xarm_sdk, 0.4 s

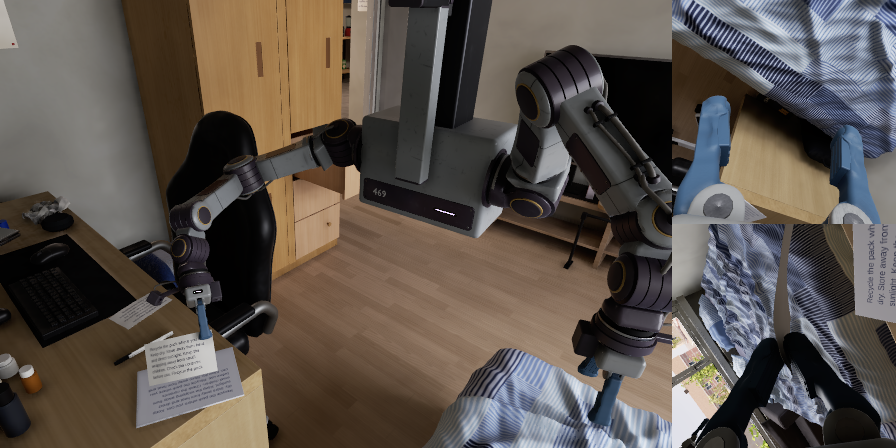R 493 -221 268, 38 65 -66, -32 -58 -75, 1. L 309 404 388, 5 -3 -100, 96 29 4, 72. Base. Camera 837 359 847, -71 -53 -47, -61 79 1
right.set_servo_cartesian([493.3, -221.0, 267.8, -131.1, -1.0, -29.8])
right.set_gripper_position(15)
left.set_servo_cartesian([308.9, 403.9, 387.6, 177.8, 2.2, 106.9])
left.set_gripper_position(850)
base.move(0.0, 0.0, 0.0)

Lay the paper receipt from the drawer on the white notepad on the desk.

right.set_servo_cartesian([508.5, -244.1, 254.3, -132.2, -0.3, -33.0])
right.set_gripper_position(0)
left.set_servo_cartesian([308.9, 404.0, 387.4, 177.8, 2.2, 106.9])
base.move(-0.3, 0.1, 0.0)
